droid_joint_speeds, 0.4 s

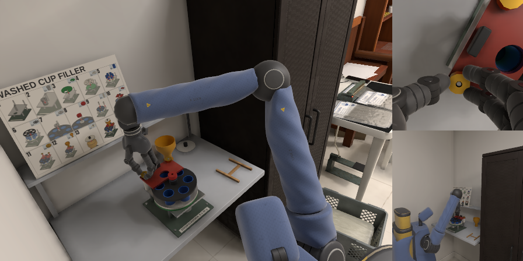R joints 153 9 -120 94 -70 61 -44, 643 58 173, 0 0 -100, -84 -54 0, 16, tips 0 -21 177, 15 16 177, -15 19 178. Torso joints 227. Base. Camera -143 290 838, 71 -45 -54, -58 -81 -10

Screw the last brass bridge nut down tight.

[-0.17, 0.07, 0.26, -0.05, -0.37, -0.15, 1.76, 0.99, 0.000, 0.000, 0.000, 0.000, 0.000, 0.000, 0.000, 0.000, 0.000, 0.001, 0.000, 0.000, 0.000]
